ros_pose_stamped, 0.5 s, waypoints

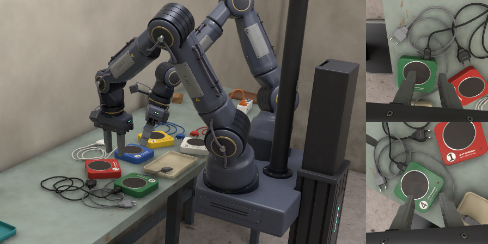R 384 97 146, 19 28 -94, 52 -85 -14, 38. L 407 224 151, -1 -12 -99, 100 -7 0, 34. Camera -495 1577 813, 43 -84 -33, -88 -47 6
right_pose: {position: {x: 0.3840, y: 0.0973, z: 0.1461}, orientation: {x: -0.952, y: -0.256, z: -0.130, w: 0.110}}
right_gripper: {position: 0.0380}
left_pose: {position: {x: 0.4068, y: 0.2237, z: 0.1509}, orientation: {x: 0.729, y: 0.682, z: -0.045, w: 0.039}}
left_gripper: {position: 0.0339}

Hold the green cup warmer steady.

finished: true
